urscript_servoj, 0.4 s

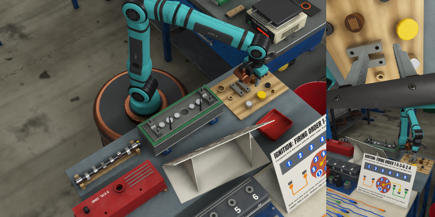R joints -30 0 102 0 78 122, 577 295 88, 0 0 -100, 100 -4 0, 42. Camera 1324 -680 1553, -49 31 -81, 61 79 -7
servoj([-0.5192, 0.0014, 1.7800, -0.0002, 1.3574, 2.1332])
rq_move(159)

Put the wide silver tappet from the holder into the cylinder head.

servoj([-0.3790, 0.0329, 1.7600, -0.0044, 1.3452, 1.9943])
